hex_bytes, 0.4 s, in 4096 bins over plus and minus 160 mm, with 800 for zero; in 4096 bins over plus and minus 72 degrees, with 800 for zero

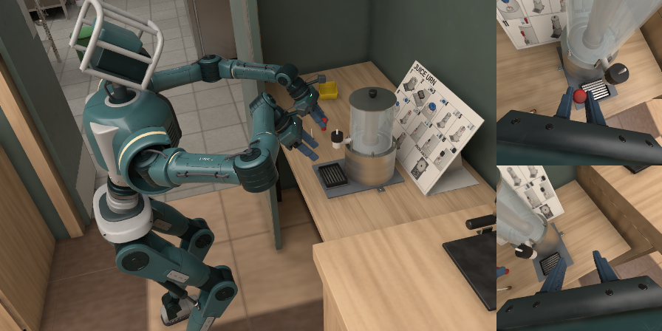R 98 827 1067, 65 76 -8, -11 -1 -99, 51. L 156 890 1303, 53 83 -18, -32 0 -95, 22. Base. Camera 1080, -7 63 78, 99 12 0

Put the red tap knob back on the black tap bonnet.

8008008008008008008A0BB2A295D07EA7FF81DFFF800800800
